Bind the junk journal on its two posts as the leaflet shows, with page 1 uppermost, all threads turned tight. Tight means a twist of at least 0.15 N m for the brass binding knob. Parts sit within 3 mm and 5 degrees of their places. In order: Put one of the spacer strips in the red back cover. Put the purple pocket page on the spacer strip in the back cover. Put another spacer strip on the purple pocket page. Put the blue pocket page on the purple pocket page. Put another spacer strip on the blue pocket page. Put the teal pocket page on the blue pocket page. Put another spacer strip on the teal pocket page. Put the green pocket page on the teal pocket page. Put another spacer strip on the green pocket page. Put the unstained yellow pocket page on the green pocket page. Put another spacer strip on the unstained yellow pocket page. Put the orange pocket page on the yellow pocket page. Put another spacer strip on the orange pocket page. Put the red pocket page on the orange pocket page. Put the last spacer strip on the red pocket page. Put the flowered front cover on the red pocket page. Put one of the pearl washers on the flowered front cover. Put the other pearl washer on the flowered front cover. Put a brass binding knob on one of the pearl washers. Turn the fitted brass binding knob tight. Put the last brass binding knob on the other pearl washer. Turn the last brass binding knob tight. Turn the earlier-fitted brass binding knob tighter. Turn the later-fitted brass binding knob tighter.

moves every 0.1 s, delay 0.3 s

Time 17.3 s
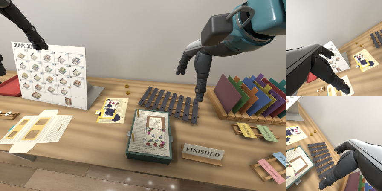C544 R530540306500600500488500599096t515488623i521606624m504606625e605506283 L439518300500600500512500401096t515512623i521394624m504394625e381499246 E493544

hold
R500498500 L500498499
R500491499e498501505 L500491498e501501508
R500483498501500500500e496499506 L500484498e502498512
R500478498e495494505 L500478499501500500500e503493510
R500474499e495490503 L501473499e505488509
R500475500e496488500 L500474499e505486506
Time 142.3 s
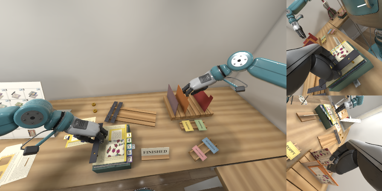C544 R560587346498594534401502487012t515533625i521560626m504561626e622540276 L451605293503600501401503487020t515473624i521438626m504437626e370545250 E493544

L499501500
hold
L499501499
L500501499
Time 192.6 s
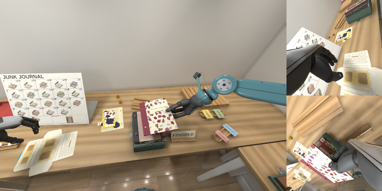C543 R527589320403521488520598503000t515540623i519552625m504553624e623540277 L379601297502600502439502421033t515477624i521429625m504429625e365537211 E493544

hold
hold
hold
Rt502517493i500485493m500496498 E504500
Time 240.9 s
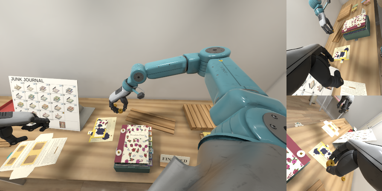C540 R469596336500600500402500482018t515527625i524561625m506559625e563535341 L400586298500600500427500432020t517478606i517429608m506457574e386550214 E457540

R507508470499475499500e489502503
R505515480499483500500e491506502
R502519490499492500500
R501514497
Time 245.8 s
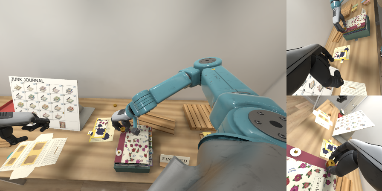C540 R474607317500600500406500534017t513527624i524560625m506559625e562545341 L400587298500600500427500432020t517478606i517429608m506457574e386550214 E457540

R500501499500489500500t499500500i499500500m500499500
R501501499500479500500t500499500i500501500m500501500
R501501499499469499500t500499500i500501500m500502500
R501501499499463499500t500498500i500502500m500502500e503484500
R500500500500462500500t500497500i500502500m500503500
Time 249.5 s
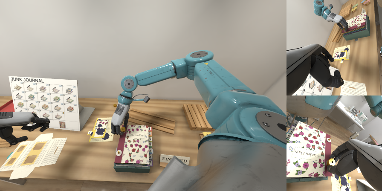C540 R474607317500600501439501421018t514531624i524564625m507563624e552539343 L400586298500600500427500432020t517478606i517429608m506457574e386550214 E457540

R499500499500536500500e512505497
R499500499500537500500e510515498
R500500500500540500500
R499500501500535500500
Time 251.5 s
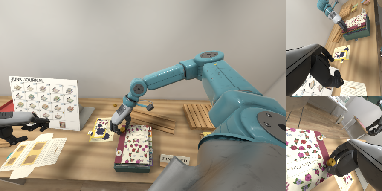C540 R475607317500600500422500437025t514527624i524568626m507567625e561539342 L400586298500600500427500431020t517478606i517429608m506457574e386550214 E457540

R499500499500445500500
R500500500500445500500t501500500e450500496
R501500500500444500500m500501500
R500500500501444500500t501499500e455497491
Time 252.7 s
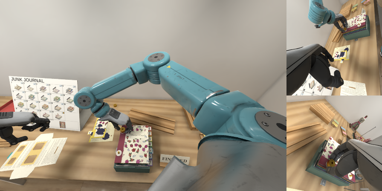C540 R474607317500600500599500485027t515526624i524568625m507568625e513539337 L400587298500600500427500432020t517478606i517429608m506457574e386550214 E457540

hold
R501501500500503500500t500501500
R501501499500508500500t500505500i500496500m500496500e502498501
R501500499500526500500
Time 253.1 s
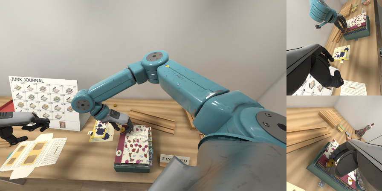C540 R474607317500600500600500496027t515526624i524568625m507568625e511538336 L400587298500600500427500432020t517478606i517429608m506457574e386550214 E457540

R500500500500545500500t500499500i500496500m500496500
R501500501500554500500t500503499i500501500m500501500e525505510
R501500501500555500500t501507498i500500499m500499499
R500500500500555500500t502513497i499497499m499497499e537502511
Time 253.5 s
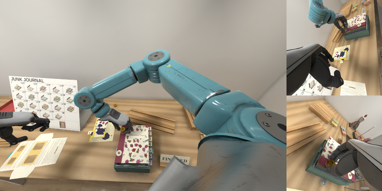C540 R475607316500600500595500469022t515528625i524564625m507564625e513538337 L400587298500600500427500431020t517478606i517429608m506457574e386550214 E457540

R500500500499555500500t502513497m499496499
R501500500499556501500i499496499m500496499e547500508
R501500499500556501500i500495499m500496498
R500500499500555500500
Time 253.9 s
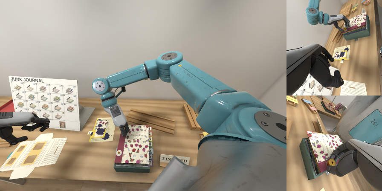C540 R474607317500600501543500410018t514530624i523564625m506563624e525540341 L400587298500600500427500431020t517478606i517429608m506457574e386550214 E457540

R500500499499554500500t501512497m500495499e547494499
R500500499500552501500i499495499m500496499
R500500499500548501500e532486495
R500500500500543500500
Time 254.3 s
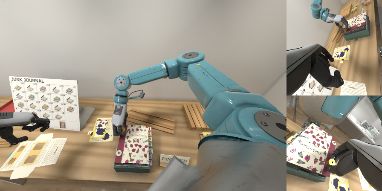C540 R474608317501600500463501407018t515531624i524564625m506563624e545540344 L399587298500600500427500432020t517478606i517429608m506457574e386550214 E457540

R500500499499538500500
R500500499499535500500e516505497
R500500499499534500500e513519497
R500501500500535500500
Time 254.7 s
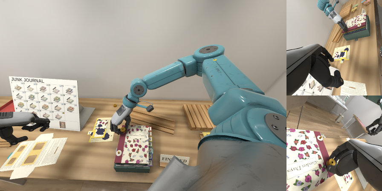C540 R475608317501600501413501451017t514531624i524564625m506563625e559535342 L399587298500600500427500432020t517478606i517429608m506457574e386550214 E457540

R500500500501535500500
R499500500500530501500t504511497m500495498
R499500501500517501500
hold
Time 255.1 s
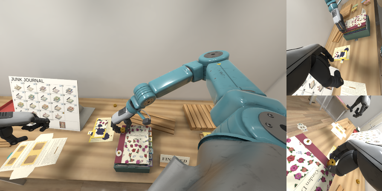C540 R475607316501600500400501499017t513531624i524563625m506564625e564539341 L399587298500600500427500432020t517478606i517429608m506457574e386550214 E457540

hold
R500500500500494499500t502510497
R500500500500486499500t501504499i500498499m500498499
R500501500500476499500t500499500i500501500m500501500
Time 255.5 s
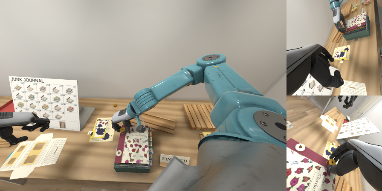C540 R475607316499600500402500520018t514531624i524564625m506564625e564542341 L399587298500600500427500432020t517478606i517429608m506457574e386550214 E457540

R500501499500468500500i500501500m500502500e498486500
R500500500500466500500t499498500i500502500m500502500
R500500501500466500500t499498500i500502500m500502500
R500500501500465500500i500502500
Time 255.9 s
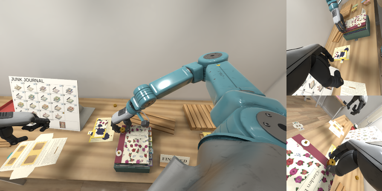C540 R475608316501600500400501494020t515530624i524565625m506565625e564540341 L399587298500600500427500432020t517478606i517429608m506457574e386550214 E457540

R500500500500462500500t500498500i500501500e486513504
R500500499500458500500
R500500499499452500500
R499499499499447500500t501499500
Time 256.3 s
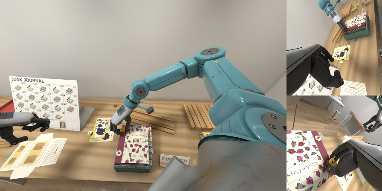C540 R474608317501600501416501446024t514528624i524567625m506567625e561536342 L399587298500600500427500432020t517478606i517429608m506457574e386550214 E457540

R500500499500445500500
R500500500500444501500e451502499
R500500500500444500500
R500500500501444500500e451497492
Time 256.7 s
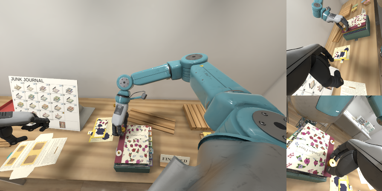C540 R474607316500600500473500404026t515526624i524567625m506567625e548542344 L400586298500600500427500431020t517478606i517429608m506457574e386550214 E457540

R500500500501445500500e456492490
R500500501501445500500
R500501501501445500500e467493489
R500501500501447500500
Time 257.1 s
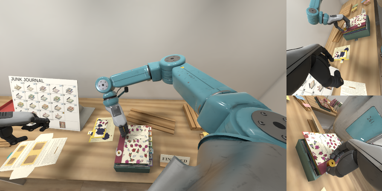C540 R474607316500600499552499415026t515526624i524567625m506567625e528543342 L400587298500600500427500432020t517478606i517429608m506457574e386550214 E457540

R500500500501458500500
R500500500501471500500e489490495
R500500501501485500500
hold
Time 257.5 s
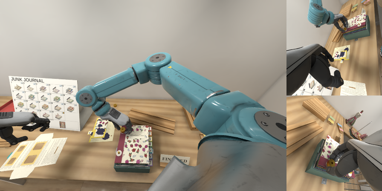C540 R475607316500600499597500477026t515526624i524567625m506567625e514540338 L400587298500600500427500432020t517478606i517429608m506457574e386550214 E457540

hold
hold
R500500500500503500500t500504500i500496500m500496500
R500500500500508500500
R500500500500526501500t500504500
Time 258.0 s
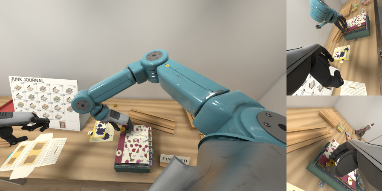C540 R474607316500600500600500496026t515526624i524567625m506567625e511537336 L400586298500600500427500432020t517478606i517429608m506457574e386550214 E457540

R501501500500545501500t500503499i500501500m500501500e518504508
R501501500499554500500t501507498i499499499m500499499
R501500500499555500500t502512496i499496498m500496498e530504511
R501500500500555500500t502511497i499496499
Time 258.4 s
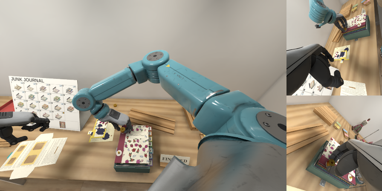C540 R474607316500600500598500478021t515528624i524564625m506564625e513538337 L400586298500600500427500432020t517478606i517429608m506457574e386550214 E457540

R501499500500555500500t502511497i499495499m500496499e542501510
R501499499499556500500
R501500499499556500500i499494499e549498505
R501500499499555500500
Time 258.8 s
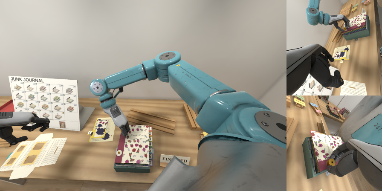C540 R474607316500600501552501415018t514530623i524564625m506563624e525540341 L400586298500600500427500431020t517478606i517429608m506457574e386550214 E457540

R501500499500555500500e548493499
R501500499500552501500
R501500499500548501500
R501500499500543501500e526486495
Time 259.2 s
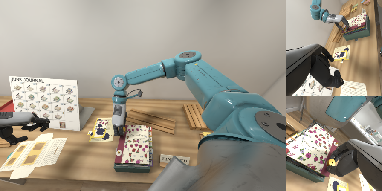C540 R474608317501600500473500404018t513530623i523563625m507563624e545540344 L399587298500600500427500432020t517478606i517429608m506457574e386550214 E457540

R501500499500537500500t504511497
R501500498499534500500e513501496
R501500498500533500500e515516497
R501500498500534501500
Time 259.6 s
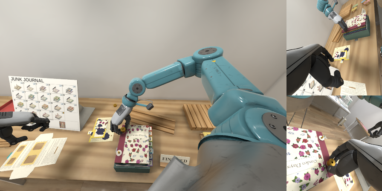C540 R475607317500600501416501445018t513530623i523563625m507563624e559535342 L400586298500600500427500432020t517478606i517429608m506457574e386550214 E457540

R500500498500535501500
R499499499501530500500
R499499499501517500500
hold
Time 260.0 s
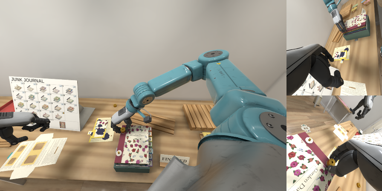C540 R475608317501600500400501492018t513531623i523564625m507563625e564539341 L399587298500600500427500432020t517478606i517429608m506457574e386550214 E457540

Rt504509498i500495498
Rt504510498
R499499499500498501500t502506499i500497499m500498499
R500499499500492501500t500501500i499500501m500499500
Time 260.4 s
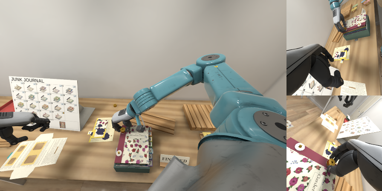C540 R475608317500600500402500521018t514531623i523564625m507563624e563542341 L399587298500600500427500432020t517478606i517429608m506457574e386550214 E457540

R500500499500483500500t500500499i499501500m500501500
R500501499500473499500t500499500i499501500m500502500
R501501499500467499500t500499500i500502500m500502500e497484501
R501500500500466500500t500499500
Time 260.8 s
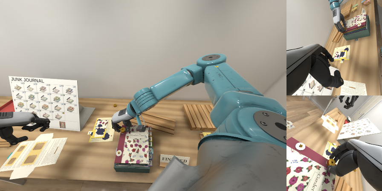C540 R474608317500600500401500515019t514530624i524564625m507563625e564541341 L399587298500600500427500432020t517478606i517429608m506457574e386550214 E457540

R500499501500466500500
R499500501500464500500e487509503
R500500500500461500500
R500500499500456500500i500501500m500501500
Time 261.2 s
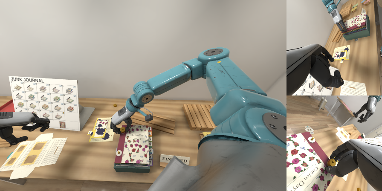C540 R475608316500600500404500472023t514528624i523566626m507566625e563536341 L400587298500600500427500431020t517478606i517429608m506457574e386550214 E457540

R500500499500450500500t501499500
R500500499499446500500m500501500
R500500499499445500500
R500500499500444500500e450502498
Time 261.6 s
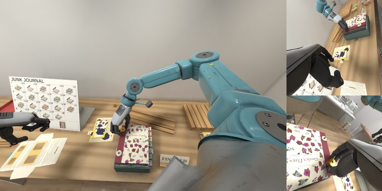C540 R474608317500600501435501424024t514528624i523567626m507566625e555540343 L399587298500600500427500432020t517478606i517429608m506457574e386550214 E457540

R500500500501444500500t500499501
R499500501501445500500e453494492
R500500500501445500500e457491490
R500500500501444500500
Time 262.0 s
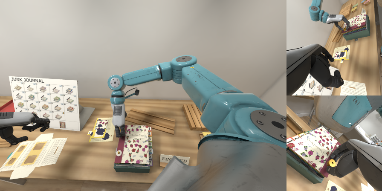C540 R475608316500600499510499400025t515527624i523567626m507567625e536544343 L399587298500600500427500431020t517478606i517429608m506457574e386550214 E457540

R500500500501444500500m500501500e469494489
R500500501501450500500
R500500501501462500500e486492494
R500500500500476500500e489490495
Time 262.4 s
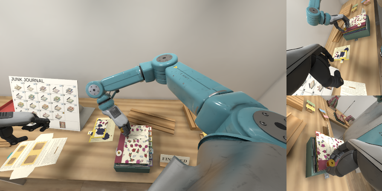C540 R475607316500600499580500440026t515526625i523567626m507567625e519541340 L400587298500600500427500432020t517478606i517429608m506457574e386550214 E457540

R500500500500490500500
hold
R500500500500500500500
R500500500
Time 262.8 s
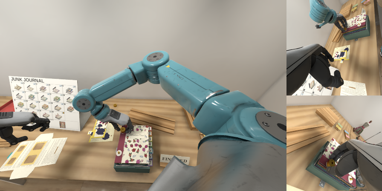C540 R475607316500600500600500493027t515526625i523567626m507568625e511538337 L400587298500600500427500432020t517478606i517429608m506457574e386550214 E457540

hold
R500500500500501500500t500505500i500495500m500496500
R500500500500503500500
R500500500500515500500m500496501
R500501500500534500500t501505498i500499499m500500499
R501501500500549500500t502509497i500497498m500499498e521505509
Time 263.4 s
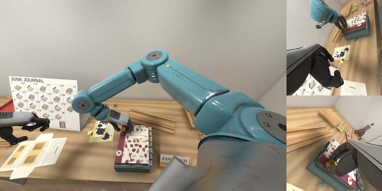C540 R475607316500600500600500495025t515527625i523566626m507567625e511537336 L400587298500600500427500432020t517478606i517429608m506457574e386550214 E457540

R501500500500555500500t503510497i499496498m500498498
R501500500500555500500t503511497i499495499m500497499e534502511
R501500500500555500500t503512497i499495499
R501499500500556500500i499494498e546500510
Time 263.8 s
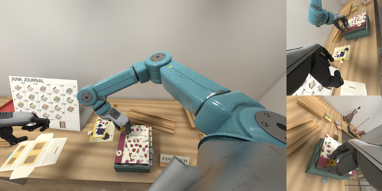C540 R474607316500600500588500453019t514530624i524564625m507564624e516539338 L400587298500600500427500431020t517478606i517429608m506457574e386550214 E457540

R501500500499556500500t503512497i499494498m499497499
R501500499499555500500e550497504
R501500499500555501500m500497499
R501500499500554501500
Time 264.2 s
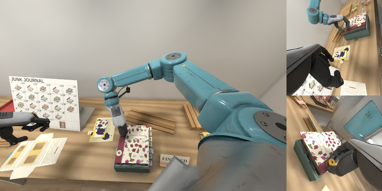C540 R474607317500600501525501403018t514530624i523563625m507563624e531540343 L400587298500600500427500431020t517478606i517429608m506457574e386550214 E457540

R501500499500550500500e539490496
R501500499500546500500
R501500498500541501500
R501500498499537501500
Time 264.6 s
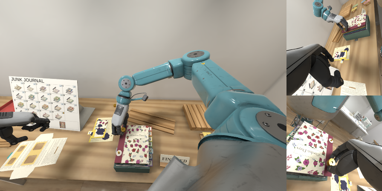C540 R474608317500600501447501415017t513531624i523563625m506563624e552539343 L399587298500600500427500432020t517478606i517429608m506457574e386550214 E457540

R500500497499534501500e515507497
R500500498500534500500e513517498
R500499498500535500500
R500499498501534500500t505511497
